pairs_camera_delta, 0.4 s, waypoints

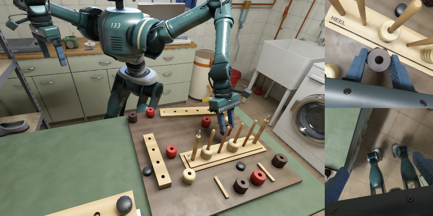R -424 -195 671, -4 79 61, -81 -38 44, 110. L 248 71 656, 20 95 24, -85 29 -43, 39. Base. Camera 544, 4 -79 -61

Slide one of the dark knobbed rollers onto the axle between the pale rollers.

R: position x=+0 y=+0 z=+0 | L: position x=-30 y=-56 z=-129 rotation rx=-0.3 ry=+9.8 rz=+7.5 grip=-10 | base forward=+0 left=+0 turn_left=+0.0
